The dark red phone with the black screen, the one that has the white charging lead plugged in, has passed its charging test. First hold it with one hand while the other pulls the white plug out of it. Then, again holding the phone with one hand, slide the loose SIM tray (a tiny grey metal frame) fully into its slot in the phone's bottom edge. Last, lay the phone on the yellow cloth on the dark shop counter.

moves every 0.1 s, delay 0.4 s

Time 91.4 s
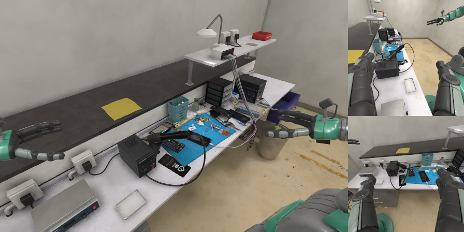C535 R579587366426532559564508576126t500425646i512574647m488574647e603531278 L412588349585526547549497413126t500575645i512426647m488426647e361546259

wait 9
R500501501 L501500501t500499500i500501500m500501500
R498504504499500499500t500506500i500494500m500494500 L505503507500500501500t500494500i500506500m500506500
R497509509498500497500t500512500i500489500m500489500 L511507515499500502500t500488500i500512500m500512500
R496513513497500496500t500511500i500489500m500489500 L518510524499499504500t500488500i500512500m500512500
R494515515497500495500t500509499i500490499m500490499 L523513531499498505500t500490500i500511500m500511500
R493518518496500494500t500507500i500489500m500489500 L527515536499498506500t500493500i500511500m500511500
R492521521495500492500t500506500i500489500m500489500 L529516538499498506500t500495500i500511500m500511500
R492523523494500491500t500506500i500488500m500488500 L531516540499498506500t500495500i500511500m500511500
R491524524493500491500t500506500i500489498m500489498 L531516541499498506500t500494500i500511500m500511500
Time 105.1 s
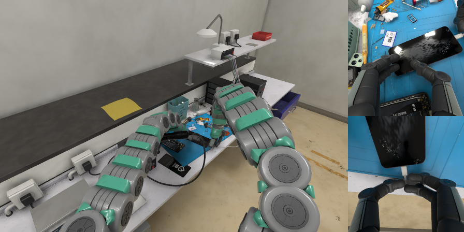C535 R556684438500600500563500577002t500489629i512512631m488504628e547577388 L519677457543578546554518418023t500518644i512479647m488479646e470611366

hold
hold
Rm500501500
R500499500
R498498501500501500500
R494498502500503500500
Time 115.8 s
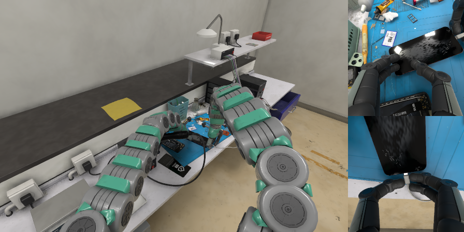C535 R553684440500600500566500575006t500490630i512514631m488513631e545577389 L519677457543578546555518418023t500519644i512479647m488479646e470611366

Rm500489494
Rt500513491i500488493m500488494
hold
hold
Rm500489494
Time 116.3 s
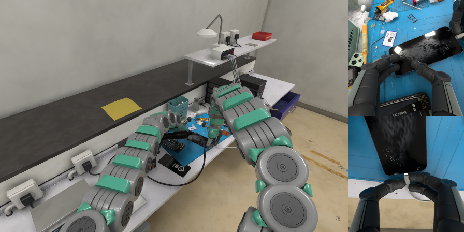C535 R552684439500600500566500575004t500491629i512513631m488512630e545577389 L519677457543578546555518418023t500519644i512479647m488479646e470611366

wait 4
R501501500
R502501499
hold
R503501499
R503501498
R504501498
R505501497
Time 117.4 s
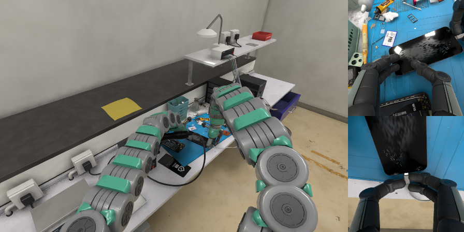C535 R553684439500600500566500575004t500491629i512513631m488511630e545577389 L519677457543578546555518418023t500519644i512479647m488479646e470611366

hold
R506500497
R506501497
R506501496
R505501497
hold
Rt500514490i500485492m500496498
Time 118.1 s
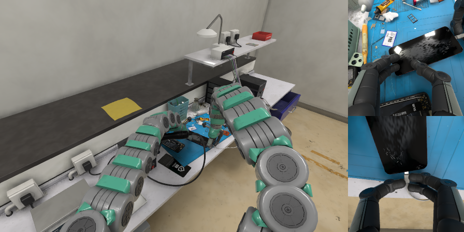C535 R553684439500600500566500575003t500491629i512513630m488510630e545576389 L519677457543578546555518418023t500519644i512479647m488479646e470611366

hold
R502501498
hold
R502502499t500513491i500483491m500496499
hold
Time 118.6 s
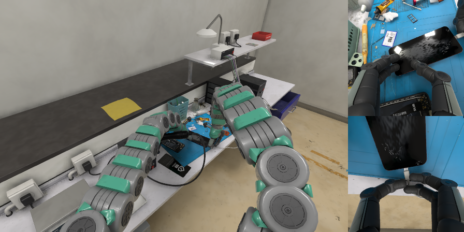C535 R554684438500600500566500575000t500493629i512514631m488502626e546576388 L519677457543578546555518418023t500519644i512479647m488479646e470611366

R502501499
hold
R502500499i500482490m500496498
R502500498
R503499498
R504499497
Rt500514490i500481489m500495497
hold
R500501500
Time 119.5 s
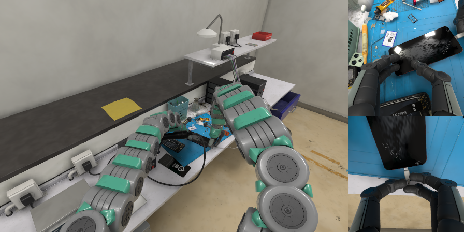C535 R554683438500600500566500575000t500493630i512514632m488501627e546576388 L519677457543578546555518418023t500519644i512479647m488479646e470611366

hold
Rt500513491i500479487
hold
R501500501t500512492i500481488m500496497
R505499506t500510493m500497498
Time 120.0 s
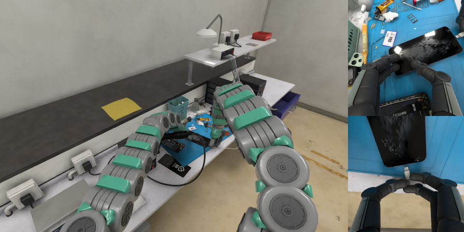C535 R555683437500600500566500575000t500494629i512515633m488501627e546575388 L519677457543578546555518418023t500519644i512479647m488479646e470611366

R510498511t500509494i500482489
R512498516t500509495i500483490m500498499
R512498520t500508495m500499499
R512500521i500483489
R511500523t500508495m500499499
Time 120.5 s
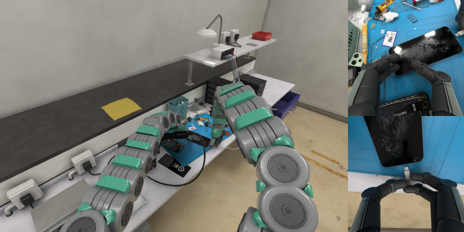C535 R557683439500600500566500575000t500494629i512515633m488501627e547575388 L519677457543578546555518418023t500519644i512479647m488479646e470611366

R507500523
R504502524t500507496e517522512
R503504520
R502506517
R501503510
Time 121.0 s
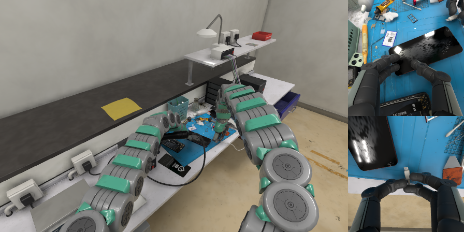C535 R563682451500600500566500575000t500494630i512514633m488502627e559583395 L519677457543578546555518418023t500519644i512479647m488479646e470611366

hold
hold
hold
hold
R499502500
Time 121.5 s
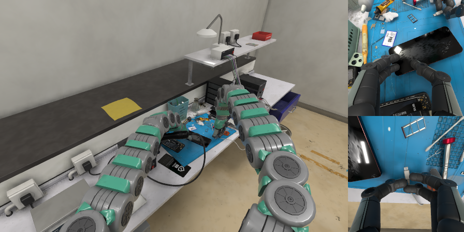C535 R564683457500600500566500575000t500493631i512514632m488502628e563590399 L519677457543578546555518418023t500519644i512479647m488479646e470611366

hold
Ri500485490m500499499
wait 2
Rt500504498i500492496
Rt500500501i500499500m500499500
Rt500499500i500501500m500501500
Rt500498500i500502500m500502500
Rt500497500i500503500m500503500
Rt500496500i500504500m500504500
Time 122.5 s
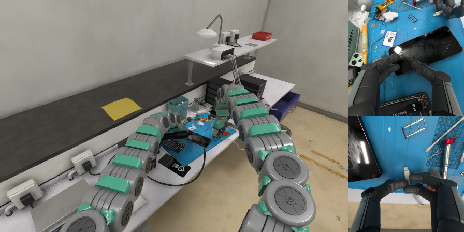C535 R564683457500600500566500575000t500493630i512514632m488502628e563590398 L519677457543578546555518418023t500519644i512479647m488479646e470611366

Rt500490499i500507499m500511501
Rt500489499i500508499m500514502
Ri500505499m500512502
Ri500500499m500508502
Ri500497499
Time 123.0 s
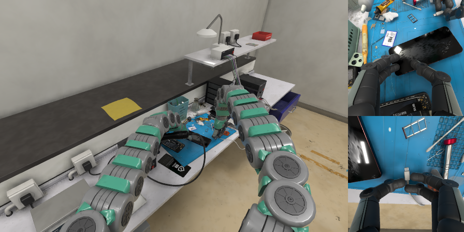C535 R564684457500600500566500575003t500490631i512517632m488505628e563590398 L519677457543578546555518418023t500519644i512479647m488479646e470611366

hold
hold
hold
hold
hold
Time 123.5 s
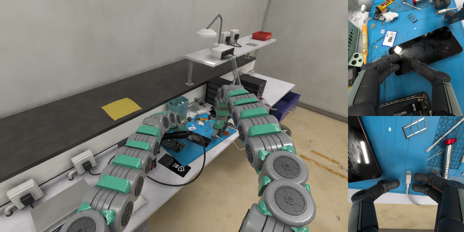C535 R564684457500600500566500575024t500479630i512521631m488519630e563590398 L519677457543578546555518418023t500519644i512479647m488479646e470611366

R499496501500498500500
R498489502500494500500
R496486505500483500500
R492490510500469500500
R489495513500458500500
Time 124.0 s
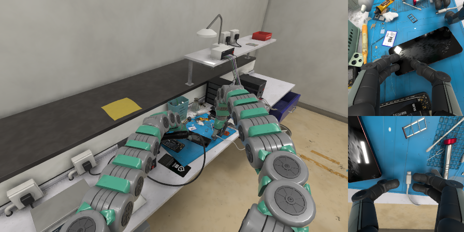C535 R564684457500600500566500575024t500479630i512520630m488520630e563590398 L519677457543578546555518418023t500519644i512479647m488479646e470611366

R489499513500454500500
R488501513500454500500e496524510
R489500514500454500500e490511512
R488501513500454500500e485503514
R488501514500454500500e484501513
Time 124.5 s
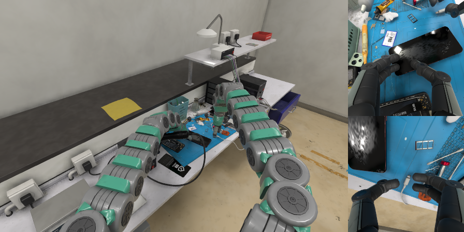C535 R561679461500600500531500595024t500479630i512520630m488520630e563594399 L519677457543578546555518418023t500519644i512479647m488479646e470611366

R487501514500454500500e483503513
R487501514500454500500e482502513
R489501512500458500500e482500511
R491501510501466499500e486504508
R494501506501477499500e491504504
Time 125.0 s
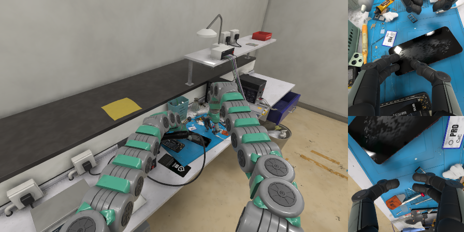C535 R554679468500600500445500583024t500479630i512520630m488520630e557601407 L519677457543578546555518418023t500519644i512479647m488479646e470611366

R497501503e495502502
Re498499501
R500501500500500500500
hold
hold
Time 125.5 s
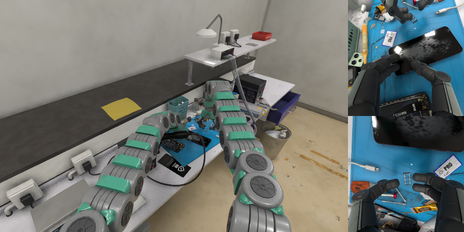C535 R549680473500600500408500538024t500479630i512520630m488520630e551603410 L519677457543578546555518418023t500519644i512479647m488479646e470611366

hold
hold
R500500501
R501500501
R501500501
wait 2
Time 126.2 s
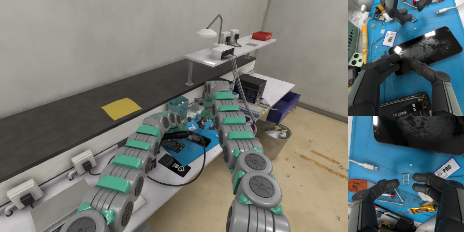C535 R550680473500600500408500538024t500479630i512520630m488520630e551603410 L519677457543578546555518418023t500519644i512479647m488479646e470611366

hold
R499505501
R499509501
R499511501500499500500
R500510501
R500508501
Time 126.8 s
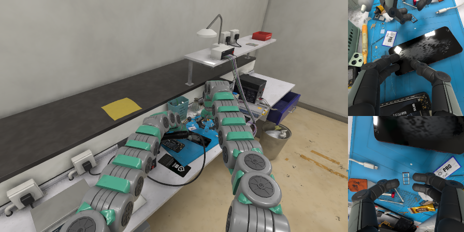C535 R550680473500600500408500538024t500479630i512520630m488520630e551603411 L519677457543578546555518418023t500519644i512479647m488479646e470611366

R500506500
R500503500
hold
hold
hold
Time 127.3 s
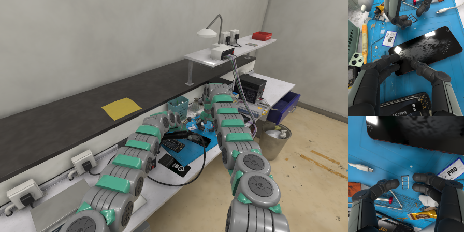C535 R549684474500600500407500537024t500479630i512520630m488520630e551607411 L519677457543578546555518418023t500519644i512479647m488479646e470611366

R500502500
hold
hold
Rt500505500i500495500m500495500
hold
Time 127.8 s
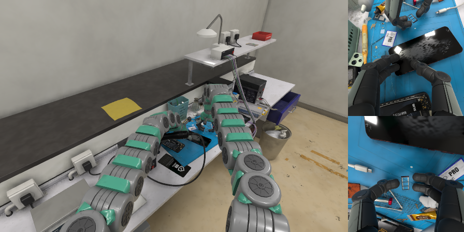C535 R549685474500600500407500537023t500479630i512520630m488520630e551606411 L519677457543578546555518418023t500519644i512479647m488479646e470611366

Rm500495500
Rt500503500i500495500m500495500
Rm500495500
Rt500503500i500496500m500495500
Rt500503500i500496500m500495500
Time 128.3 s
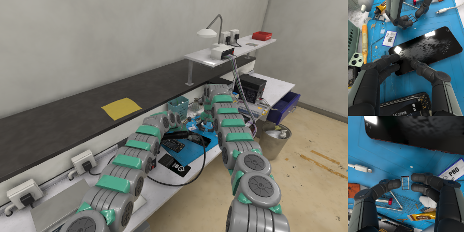C535 R549685474500600500407500537015t500484629i512516630m488515630e551606411 L519677457543578546555518418023t500519644i512479647m488479646e470611366

Rt500499500i500498500m500501500
Rt500501499i500499499m500498499
Rt500504497i500497498m500497498
R500502500t500506497i500496498m500495498
hold
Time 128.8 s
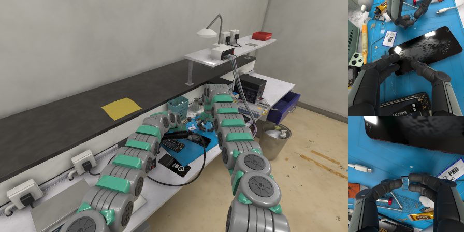C535 R549685474500600500407500537009t500485630i512512631m488511631e551606411 L519677457543578546555518418023t500519644i512479647m488479646e470611366

Rt500507497i500495498m500494498
hold
hold
hold
hold
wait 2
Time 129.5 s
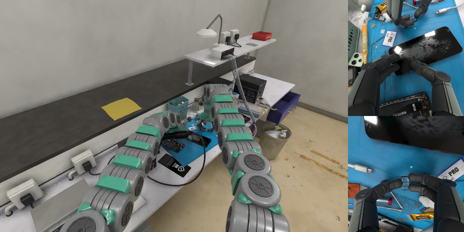C535 R549685474500600500407500537009t500485629i512512630m488511631e551606411 L519677457543578546555518418023t500519644i512479647m488479646e470611366

R499493499500499500500
R499484497500496500500
R500482489500487500500
R502487480500477500500
R504491475500471500500
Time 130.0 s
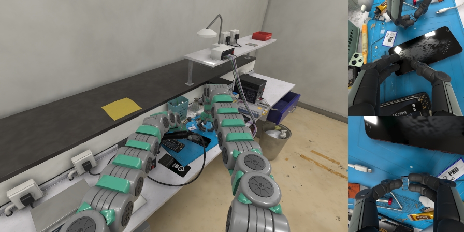C535 R549685474500600500407500537009t500485630i512512631m488511631e551605411 L519677457543578546555518418023t500519644i512479647m488479646e470611366

R504497474499469500500
R505500473499469500500
R505499472499469500500
R505499472500468500500
R505499473500468500500
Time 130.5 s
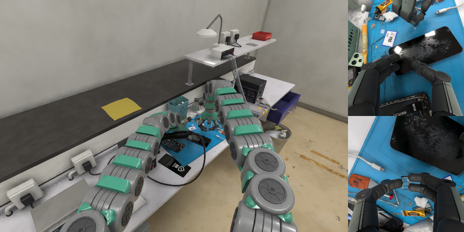C535 R550678465500600501400500504009t500485630i512512631m488511631e553590403 L519677457543578546555518418023t500519644i512479647m488479646e470611366

R505499473499468500500e501491478
R504499473499468500500e500493478
R504501472499468501500e492488481
R504500473499468501500e486485483
R503501474499469500500e482486486
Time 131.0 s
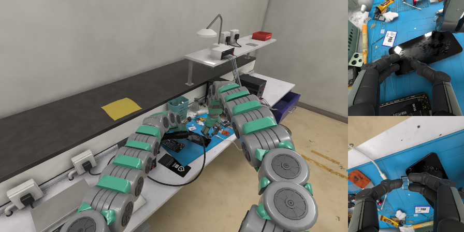C535 R552678452500600501411501455009t500485630i512512631m488511631e552582394 L519677457543578546555518418023t500519644i512479647m488479646e470611366

R502503478500471500500e482489489
R500509484499480500500
R498511495
R496512501
R497510502500499500500
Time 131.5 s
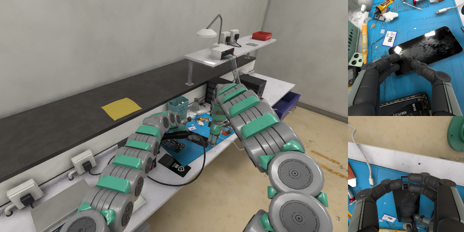C535 R554678438500600501449501414009t500485630i512512631m488511631e547575384 L519677457543578546555518418023t500519644i512479647m488479646e470611366

R498506501
hold
hold
hold
R499501503
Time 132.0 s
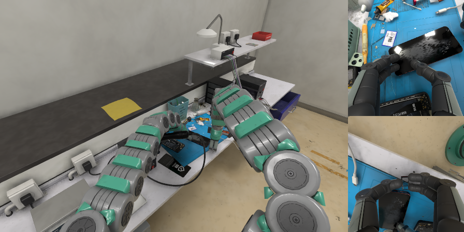C535 R553683435500600500465500406009t500485630i512512631m488511631e545577383 L519677457543578546555518418023t500519644i512479647m488479646e470611366

R497501505
R497502504
R498502502
R499502501
R499502501
hold
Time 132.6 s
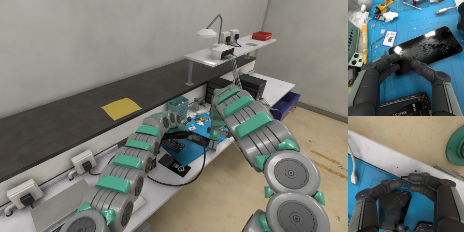C535 R553683436500600500465500406009t500485630i512512631m488511631e545578384 L519677457543578546555518418023t500519644i512479647m488479646e470611366

R500500500
R500498500
hold
hold
R500501500
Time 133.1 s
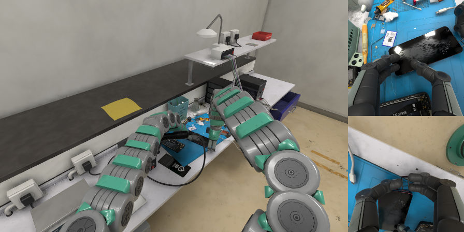C535 R552684436500600500465500406009t500485630i512512631m488511631e545579384 L519677457543578546555518418023t500519644i512479647m488479646e470611366

R500502501
R499502501
hold
R500499500
hold
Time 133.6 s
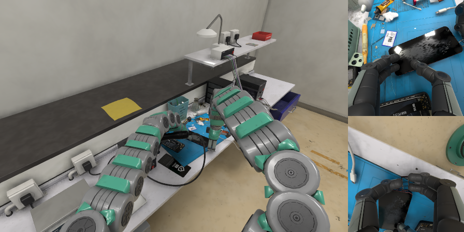C535 R552684436500600500465500406009t500485630i512512631m488511631e545578384 L519677457543578546555518418023t500519644i512479647m488479646e470611366

R500499500
R499500501
R499501501
R500502500
R500502500
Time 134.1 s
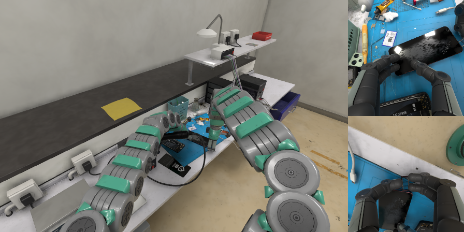C535 R552684436500600500465500406009t500485630i512512631m488511631e545578384 L519677457543578546555518418023t500519644i512479647m488479646e470611366

R500501500
R500500500
R500499501
hold
hold
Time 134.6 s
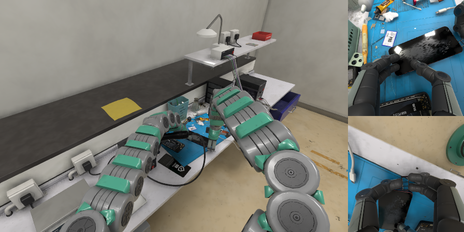C535 R552684436500600500465500406009t500485630i512512631m488511631e545579385 L519677457543578546555518418023t500519644i512479647m488479646e470611366

R499501500
hold
hold
hold
hold
hold
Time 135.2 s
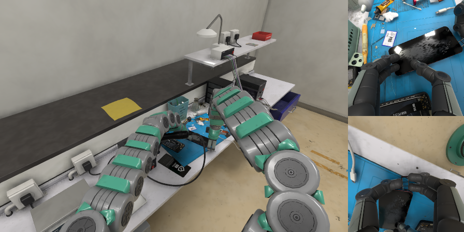C535 R551684437500600500465500406009t500485630i512512631m488511631e545578385 L519677457543578546555518418023t500519644i512479647m488479646e470611366

hold
Rm500494496
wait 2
R500500501500501500500
R500500502500503500500
R500500502500504500500
R500500501500505500500
R500500501500505500500
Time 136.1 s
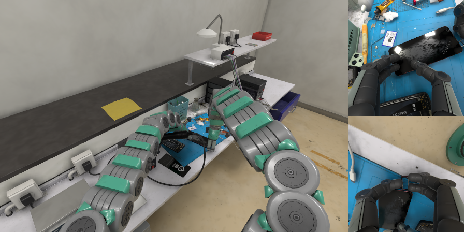C535 R551684437500600500465500406009t500485630i512512631m488511631e545578385 L519677457543578546555518418023t500519644i512479647m488479646e470611366

R500500501500505500500
R500500500500504500500
R500500500500503500500
R500500500500503500500
R499501500
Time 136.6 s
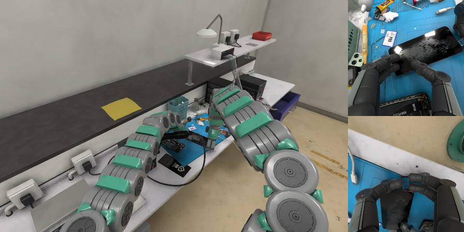C535 R551684437500600500459500409009t500485630i512512631m488512631e545578385 L519677457543578546555518418023t500519644i512479647m488479646e470611366

R499501500500503500500
R499500500
R499500500500503500500
R498500500500504500500
R498500500499504500500
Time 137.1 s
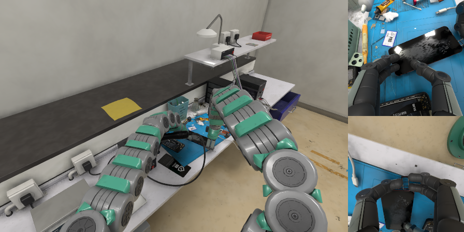C535 R551684437500600500454500411009t500485630i512512631m488512631e544578385 L519677457543578546555518418023t500519644i512479647m488479646e470611366

R498500500499504500500
R498500500500503500500
hold
hold
hold
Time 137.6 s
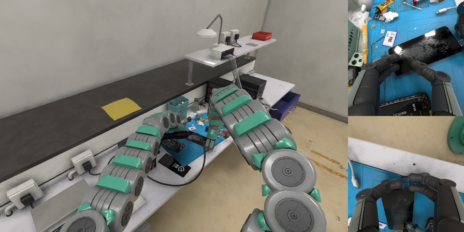C535 R550684437500600500448500414009t500485630i512512631m488512631e543578386 L519677457543578546555518418023t500518644i512479647m488479646e470611366

Rt500503498i500497499m500497498
Rt500501500i500499500m500499500
Rt500499500i500501500m500501500
Rt500498500i500502500m500502500
R500501500t500497500i500503500m500503500
Rt500494500i500507500m500507500
Rt500491501i500511500m500511500
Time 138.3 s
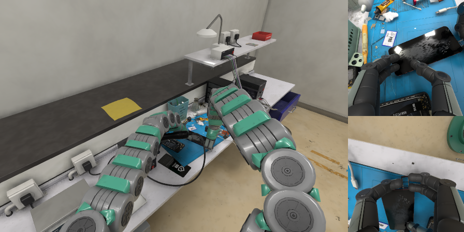C535 R550684437500600500447500415009t500485630i512512631m488512631e543577385 L519677457543578546555518418023t500518644i512479647m488479646e470611366

hold
Rt500495500
Rt500498499
hold
Rt500500499
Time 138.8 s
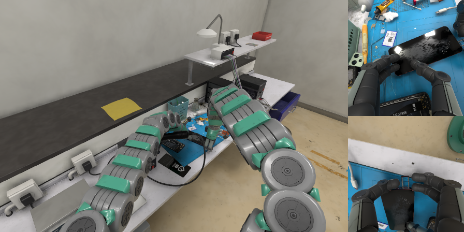C535 R550684437500600500447500415028t500476631i512522631m488522631e543578385 L519677457543578546555518418023t500518644i512479647m488479646e470611366

hold
hold
R501498499500501500500
R502493497500503500500
R502491494501506501500
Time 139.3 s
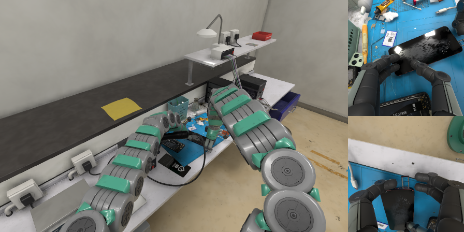C535 R550684437500600500447500415032t500475629i512524631m488524631e543578385 L519677457543578546555518418023t500518644i512479647m488479646e470611366

R502494492501510502500
R501498490501514503500
R500500489501516503500
R499502491501514503500
R499506493501511502500
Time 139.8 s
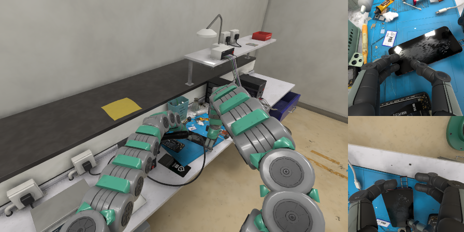C535 R551681434498600501440500420032t500475629i512524631m488524631e541574384 L519677457543578546555518418023t500518644i512479647m488479646e470611366

R499507495500507501500
R499506499
R499505501500501500500
R500503501
R500501500
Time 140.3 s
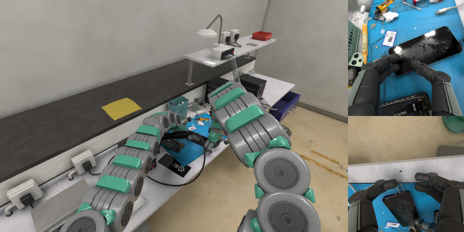C535 R550683430494600504424498435032t500475629i512524631m488524631e539572382 L519677457543578546555518418023t500518644i512479647m488479646e470611366

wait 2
R499500501500499500500
R498500502500498501500
R496500503501498502500
R495500504502499503500
R494500504503500504500
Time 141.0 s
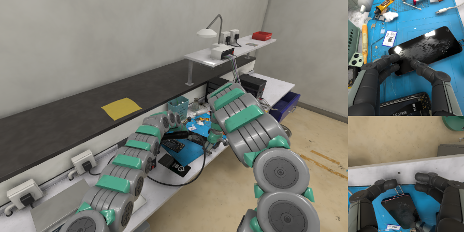C535 R550684430494600504423498436032t500475629i512524631m488524631e539573382 L519677457543578546555518418023t500518644i512479647m488479646e470611366

R494500504504500505500
R493500504504500506500
R493500504503500506500
R493500504503500506500
R494500504503500505500
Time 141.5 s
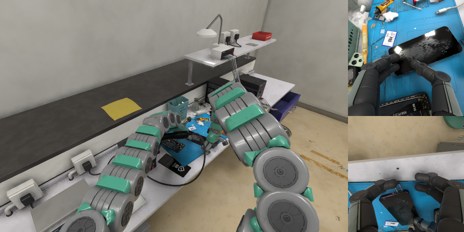C535 R548684432490599506425497434032t500475629i512524631m488524631e540572382 L519677457543578546555518418023t500518644i512479647m488479646e470611366

R495500504503500504500
R496500503502500503500
R496500502501500503500
R497501502501500502500
R496501503
